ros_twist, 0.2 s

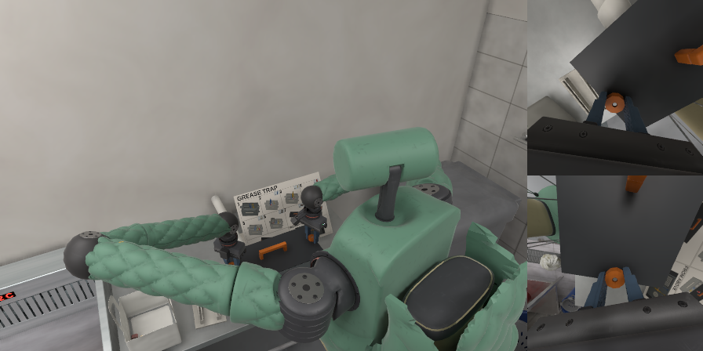R 507 -212 179, -1 0 -100, 99 13 -1, 29. L 601 118 183, 0 0 -100, -91 -41 0, 30. Base. Camera -331 632 1304, 66 -49 -56, -63 -78 -6

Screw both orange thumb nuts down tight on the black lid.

right_twist: {linear: {x: 0.000, y: 0.000, z: 0.000}, angular: {x: 0.01, y: 0.00, z: 0.02}}
right_gripper: {position: 0.040}
left_twist: {linear: {x: -0.003, y: 0.002, z: -0.001}, angular: {x: 0.00, y: 0.00, z: 0.00}}
left_gripper: {position: 0.040}
cmd_vel: {linear: {x: 0.000, y: 0.000}, angular: {z: 0.00}}
